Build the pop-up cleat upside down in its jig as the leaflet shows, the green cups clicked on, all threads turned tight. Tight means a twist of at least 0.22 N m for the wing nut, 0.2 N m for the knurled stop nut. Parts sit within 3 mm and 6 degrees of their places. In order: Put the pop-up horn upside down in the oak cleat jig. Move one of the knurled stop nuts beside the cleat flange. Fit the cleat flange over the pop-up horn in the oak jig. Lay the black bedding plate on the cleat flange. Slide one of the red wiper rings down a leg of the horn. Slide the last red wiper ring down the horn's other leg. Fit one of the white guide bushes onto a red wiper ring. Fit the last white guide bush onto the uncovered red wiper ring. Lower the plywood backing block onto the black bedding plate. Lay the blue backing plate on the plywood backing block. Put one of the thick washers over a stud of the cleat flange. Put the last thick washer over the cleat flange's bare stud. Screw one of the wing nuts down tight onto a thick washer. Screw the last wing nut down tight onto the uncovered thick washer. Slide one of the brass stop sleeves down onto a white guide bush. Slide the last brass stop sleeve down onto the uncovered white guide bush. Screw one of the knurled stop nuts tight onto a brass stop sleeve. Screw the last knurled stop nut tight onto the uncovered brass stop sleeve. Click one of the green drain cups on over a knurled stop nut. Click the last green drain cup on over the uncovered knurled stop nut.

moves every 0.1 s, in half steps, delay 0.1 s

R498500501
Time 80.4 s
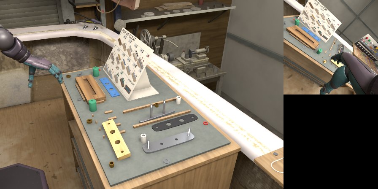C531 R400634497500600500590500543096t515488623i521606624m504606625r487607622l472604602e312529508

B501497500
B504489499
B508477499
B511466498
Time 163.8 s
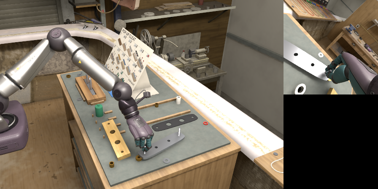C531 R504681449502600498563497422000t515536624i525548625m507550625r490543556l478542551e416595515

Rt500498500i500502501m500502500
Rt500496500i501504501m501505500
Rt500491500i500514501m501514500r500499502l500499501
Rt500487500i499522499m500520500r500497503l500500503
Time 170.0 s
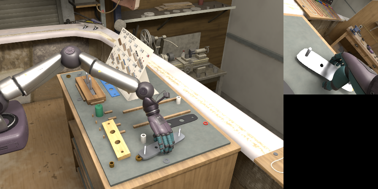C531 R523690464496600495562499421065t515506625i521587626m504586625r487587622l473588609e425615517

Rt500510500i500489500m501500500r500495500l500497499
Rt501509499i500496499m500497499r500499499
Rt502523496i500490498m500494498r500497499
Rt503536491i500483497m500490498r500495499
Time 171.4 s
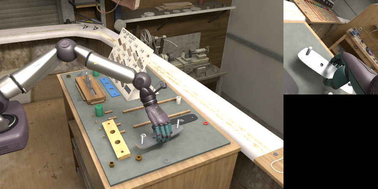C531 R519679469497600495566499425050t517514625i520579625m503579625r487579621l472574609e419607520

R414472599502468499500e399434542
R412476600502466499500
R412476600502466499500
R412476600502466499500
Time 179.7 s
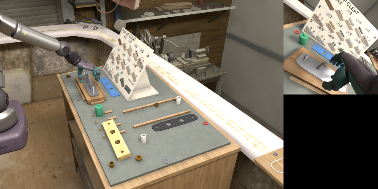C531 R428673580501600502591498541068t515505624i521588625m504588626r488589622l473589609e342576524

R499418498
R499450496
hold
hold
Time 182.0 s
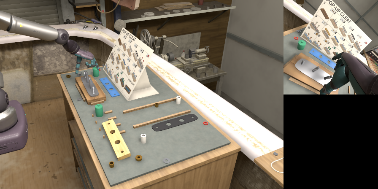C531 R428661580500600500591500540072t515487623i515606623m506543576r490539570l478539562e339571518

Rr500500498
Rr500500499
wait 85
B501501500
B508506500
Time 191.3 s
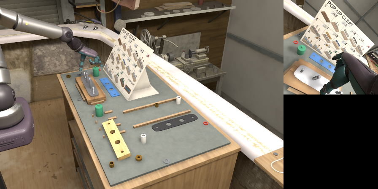C531 R433660590501600500591499541072t515487623i515606623m506543574r490540566l478539560e344571526

B518512501
hold
hold
hold
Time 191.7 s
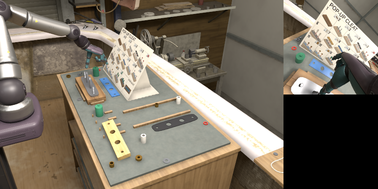C531 R438661598500600500591500541072t515487623i515606623m506543574r490540566l478539560e349571534

hold
hold
hold
hold
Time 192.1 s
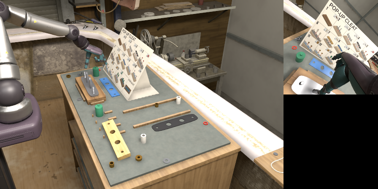C531 R437661596500600500591500541072t515487623i515606623m506543574r490540566l478539560e349571534

hold
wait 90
R501472494t500508502i500485502
R509452486500504500500t500512502i500481498
R537454453500518500500t500512501i500485495
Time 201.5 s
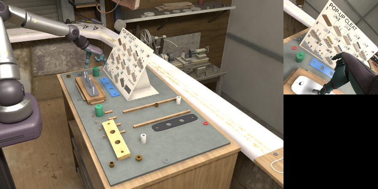C531 R437660596500600500591500541068t515489623i515602624m506543574r490540566l478539560e349571534

R566478414500532500500t500510498i500493493
R590504383500542500500t500509493i500496493
R602518369500548500500t500509492i500499499
R606522364500550500500t501510500i501492497m500500499r500500498l501501499
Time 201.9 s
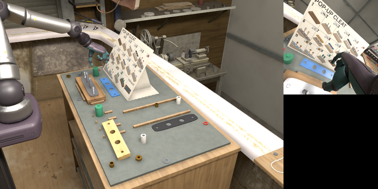C531 R445655586500600500596500529043t515505622i515584617m506543574r490540566l478539560e350570533

R606524364500550500500t500498503i500499498m499500500r500500499e545522537
R606524364500550500500t500499497i500501498m500500501
R608526363500550500500t500504496i500499500m500500499
R610524366499550498500t500515495i501489499m500500497r500501498l500500498
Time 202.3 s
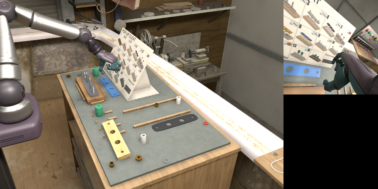C531 R460659568500600500600500505037t516510622i515580615m506543574r490540565l479540559e357572537

R614526368499552498500t499500497i500501500m500501500r500500501l500499501
R620526376499552498500t500501500i500498499m500500499r500500499l500499500
R625526383500554500500t499492498i499508500m500500502r500500501l500500501
R632528392500556500500t500495498r500500501
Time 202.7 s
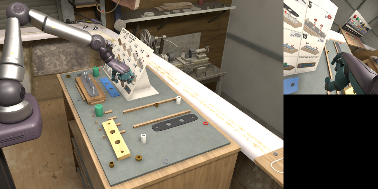C531 R477663548500600500598500478029t515516616i516578615m506544573r490540565l479539559e371577544

R638528400500556500500
R645528410500558500500e647604531
R650528417499558498500
R653530421499558498500
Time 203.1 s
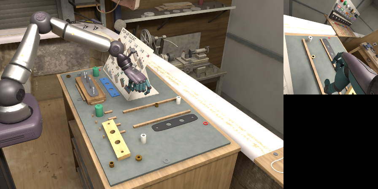C531 R501668529500600500584500446038t515511614i515583614m506544574r490540566l479539559e392589549

R653530424500558497500
R648530428502556499500
R642528432502552499500
R625534440502546499500
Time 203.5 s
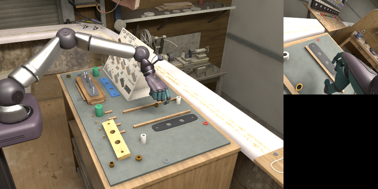C531 R522672519500600499566500425038t515510614i515583614m506544574r490540566l479539559e418607546

R604544448500538500500
R570554463500528500500
R539560479
R514548492
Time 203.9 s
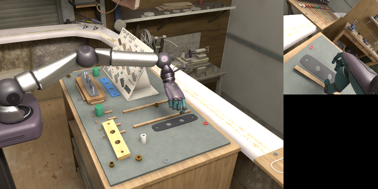C531 R543679508499600499544500410038t515510614i515583614m506544574r490540566l479539559e440622529

R503530498
R500512500
hold
hold
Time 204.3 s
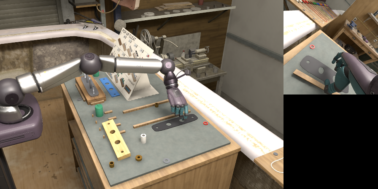C531 R545685507499600500541500409038t515510614i515583614m506544574r490540566l479539559e443627526

hold
R497514500
R497530500502500499500
R497544500
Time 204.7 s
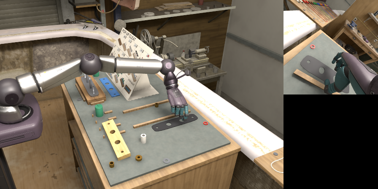C531 R545686508500600500541500409038t515510614i515583614m506544574r490540566l479539559e443627526

R497548500
R497540500
R497532500
R496532498
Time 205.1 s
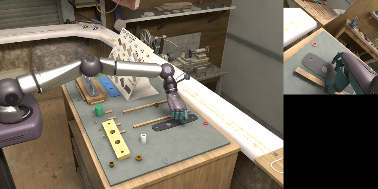C531 R545691508500600501541500409036t515512612i515583614m506544574r490540566l479539559e443629526

R497530500
Rt500496502
Rt500494502
Rt500493503
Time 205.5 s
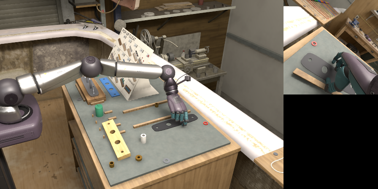C531 R546693507500600502541502409033t515515612i515583614m506544574r490540566l479539559e444630525

Rt501492503
Rt501498497i501495493
Rt501501494
Rt501502495i501496495
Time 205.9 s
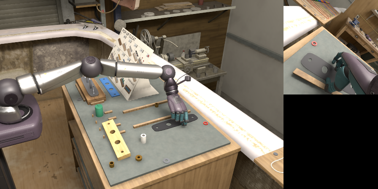C531 R545693507500600502541502409031t515516610i516579610m506544574r490540566l479539559e444630524

Rt502503498i501496499
Rt503504500i501495500
Rt503504500i501495500
Ri500495500
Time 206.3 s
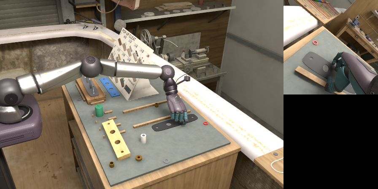C531 R545693508500600502542502409025t514519606i517574608m506544574r490540566l479539559e443630525

Ri500495500
Rt502503501i500495500
Rt502503501i500495500
Ri500495500
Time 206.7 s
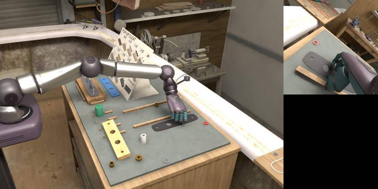C531 R545693508500600502542502409020t515521605i517568608m506544574r490540566l479539559e443630525

Rt502498501i501495500
Ri501495500
Ri500495500
Rt501498501i500495500
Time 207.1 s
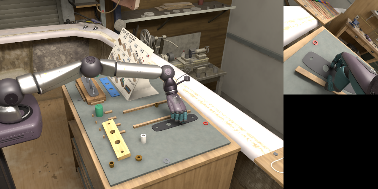C531 R545693508500600502541502409017t515521605i518562608m506544574r490540566l479539559e443631525

Ri501495500
Ri501495500
Ri501495500
Ri500495500
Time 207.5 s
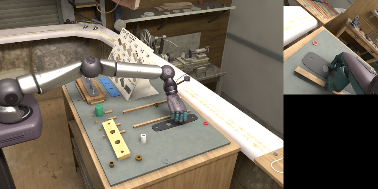C531 R545693508500600502541502409015t515520606i519556608m506544574r490540566l479539559e443631525

Rt501501500i500498499
Rt501505500i500497498m500500498r500500498l500500499
Rt502508499i501495496m500500497r500500497l501500497
Ri501494497m500500497r500500497
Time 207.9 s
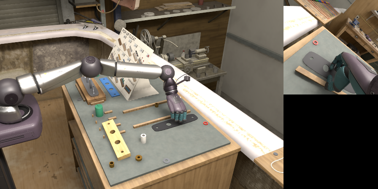C531 R545693508500600502541502409009t515523605i519552607m506544573r490540565l479539559e443631525

Rt502506500i501495498m500500497r500500497l501501497
Rt502505500i501496499m500500497r500500497
Rt501506499m500500497r500500497l500500498
R496508495t501506499m500500497r500500497l500500498
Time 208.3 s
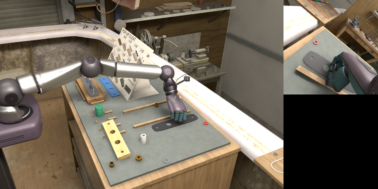C531 R545694508500600502541501409000t517531605i521546604m506543569r490540562l479540555e443631526

R496500495t501505499m500500497l500500498
R498486497t501499501i499503502m500500497r500501497l500501498
R497458500t500498501m500501498r500501499
R496428501499498498500m500501500r499502500l500501500e493472508
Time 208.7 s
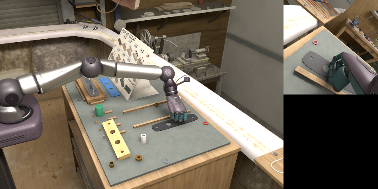C531 R545694508500600501541501409000t518534605i521548606m506544565r490540558l479541553e443631526

R481404504499494498500t500502499i500498499m500500502r499501501l500500501
R461390511499486498500t501505498i501496498m500500501r500501500
R426396525500476500500m500500499r500501499l500500499
R396410535500464500500t500501499i499499499m500500497r500501497l500501498
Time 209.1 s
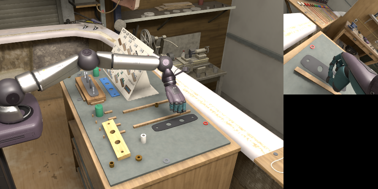C531 R542679509500600500545500411000t518536605i521547606m506544566r490542558l478541553e439624530

R371424544500456500500t500498501i498502501m500501498r500501498
R358432548500452500500m500500501r500500501l501500501
R351432548498450501500m500500503r500499503l501499502
R348434547498450501500t500502499i500498499m500499503r500499503l501499503e336384527
